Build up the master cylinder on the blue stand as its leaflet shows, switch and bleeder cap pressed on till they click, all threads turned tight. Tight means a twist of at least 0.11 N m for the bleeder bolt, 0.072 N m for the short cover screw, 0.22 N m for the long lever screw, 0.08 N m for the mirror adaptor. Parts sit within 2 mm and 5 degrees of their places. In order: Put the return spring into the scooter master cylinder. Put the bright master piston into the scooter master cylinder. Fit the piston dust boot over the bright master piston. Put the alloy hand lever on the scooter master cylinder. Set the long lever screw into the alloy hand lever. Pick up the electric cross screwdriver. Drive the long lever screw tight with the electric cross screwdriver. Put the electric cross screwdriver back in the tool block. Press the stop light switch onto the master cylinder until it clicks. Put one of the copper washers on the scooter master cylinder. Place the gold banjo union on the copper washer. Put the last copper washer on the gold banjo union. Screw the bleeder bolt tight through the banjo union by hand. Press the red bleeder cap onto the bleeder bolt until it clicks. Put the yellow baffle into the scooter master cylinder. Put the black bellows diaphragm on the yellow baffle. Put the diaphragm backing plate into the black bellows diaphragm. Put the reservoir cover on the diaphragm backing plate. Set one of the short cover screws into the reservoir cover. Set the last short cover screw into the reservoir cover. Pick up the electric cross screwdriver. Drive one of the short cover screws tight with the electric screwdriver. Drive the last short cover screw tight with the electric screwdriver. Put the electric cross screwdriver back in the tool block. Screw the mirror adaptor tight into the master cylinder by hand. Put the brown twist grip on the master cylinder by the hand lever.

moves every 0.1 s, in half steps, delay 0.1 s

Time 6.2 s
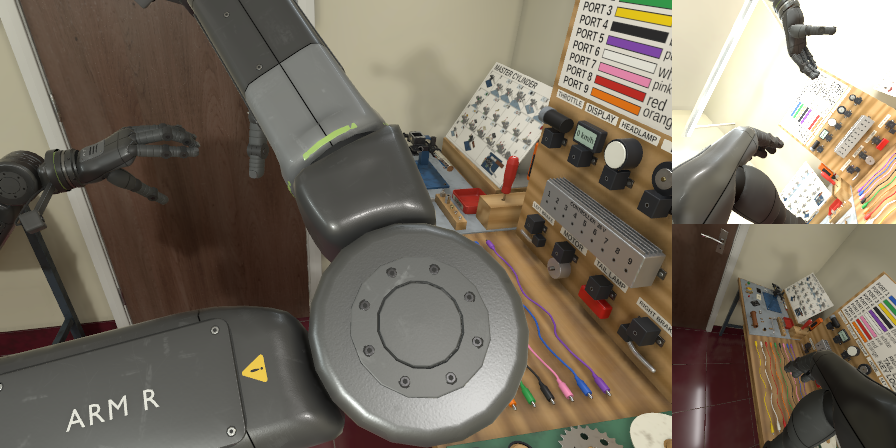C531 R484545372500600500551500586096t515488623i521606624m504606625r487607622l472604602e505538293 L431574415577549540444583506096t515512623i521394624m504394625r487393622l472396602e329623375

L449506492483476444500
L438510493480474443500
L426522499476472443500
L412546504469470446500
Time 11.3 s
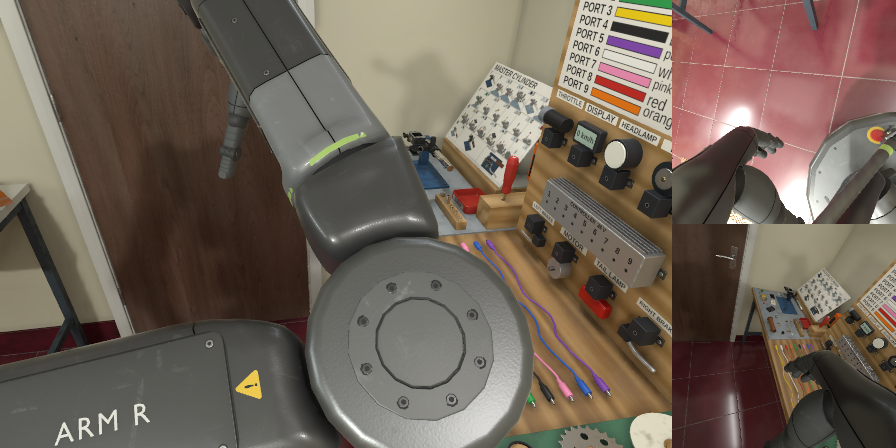C531 R472547374473596507551508586096t515488623i521606624m504606625r487607622l472604602e506539290 L312734324542583463575445462096t515512623i521394624m504394625r487393622l472396602e294612296

R422492510508508570500e504510476
R419480507504512581500e504508471
R419470504500516589500e503510470
R424454504494522599500e503510470
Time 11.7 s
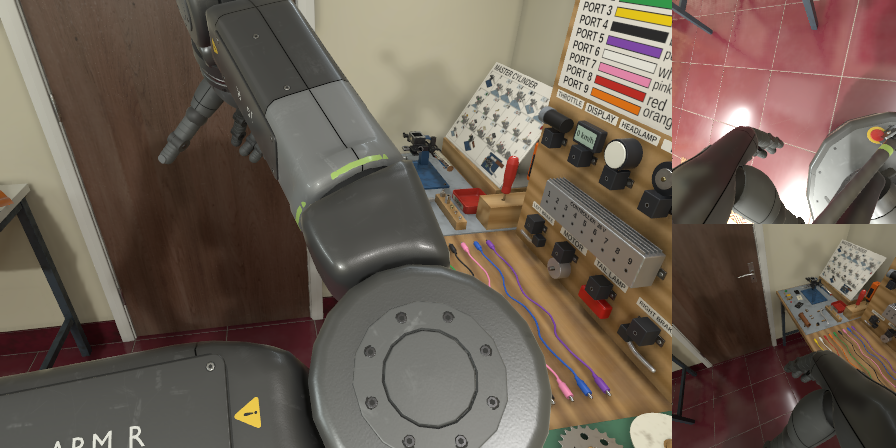C531 R455545376432572513547529583096t515488623i521606624m504606625r487607622l472604602e507540285 L312734324542583463575445462096t515512623i521394624m504394625r487393622l472396602e294612296

R435440504488526606500e503512465
R450424507482530616500e502510463
R474416511477532623500e501514462
R501410515469534630500e500512460
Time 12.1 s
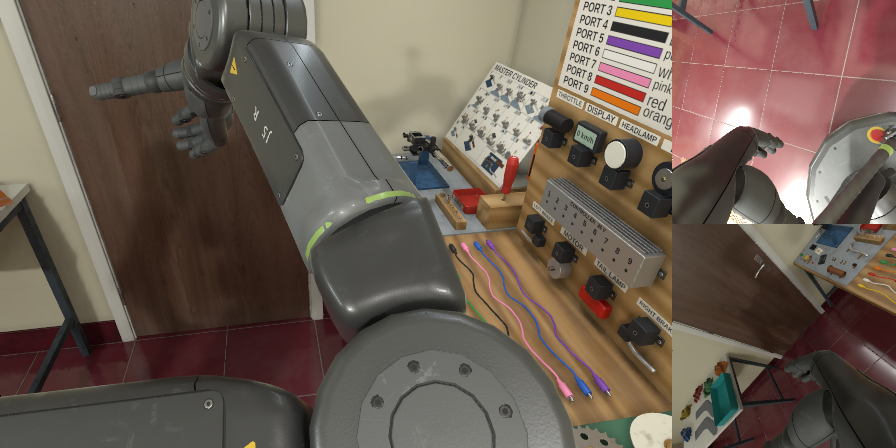C531 R442530376404512525526565572096t515488623i521606624m504606625r487607622l472604602e507542279 L312734324542583463575445462096t515512623i521394624m504394625r487393622l472396602e294612296

R530412521463536637500e499514458
R563422527457536642500e497512459
R591440530453536644500e496512457
R617464533451536648500e495508458
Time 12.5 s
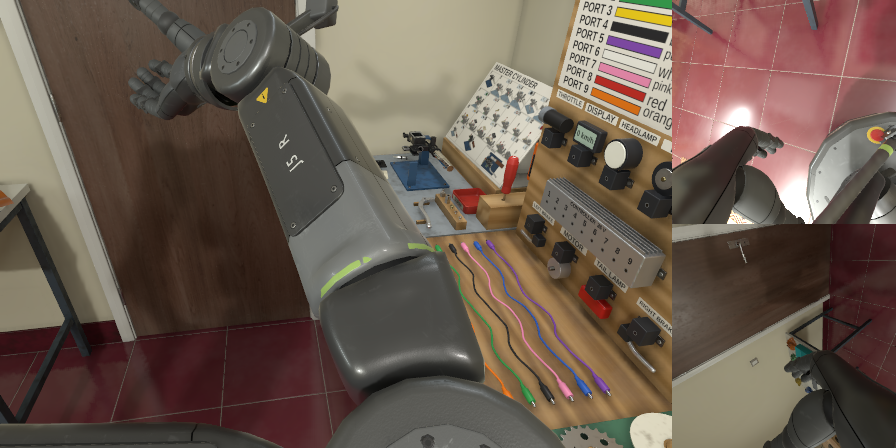C531 R450511381436443552470581551096t515488623i521606624m504606625r487607622l472604602e507544271 L312734324542583463575445462096t515512623i521394624m504394625r487393622l472396602e294612296

R634494531452538649500
R644528524452538649500
R648564515452540649500
R644594502453542647500
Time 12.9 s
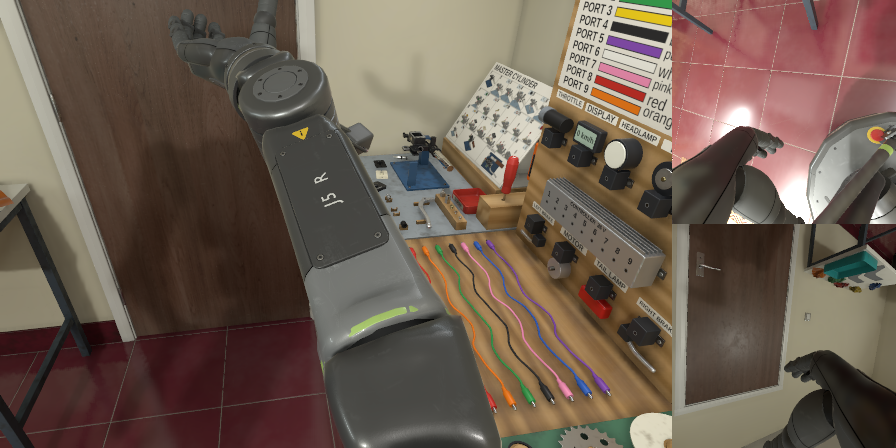C531 R479512388518443580418536544096t515488623i521606624m504606625r487607622l472604602e506546264 L312734324542583463575445462096t515512623i521394624m504394625r487393622l472396602e294612296

R628616488456544640500
R612636473459546637500
R589648460461548629500
R565650447464550621500
